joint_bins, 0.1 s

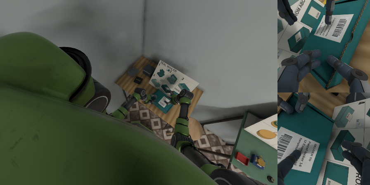R joints -13 9 81 19 -101 -14, 528 -18 123, 36 53 -77, 82 21 53, 85, tips 0 -57 145, 12 45 147, -12 46 147. L joints -5 -13 95 31 -80 -10, 453 75 95, 64 -48 -60, -75 -23 -62, 12, tips 0 15 146, 12 -14 147, -12 -14 146. Torso joints 791. Base. Camera 82 33 974, 35 22 -91, 53 -85 0

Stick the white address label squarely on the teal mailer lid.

130 130 124 127 129 125 155 128 128 128 128 128 128 128 128 128 128 128 128 128 128 128 40 128 128 128 128 128 128 128 128 128 128 128 128 128
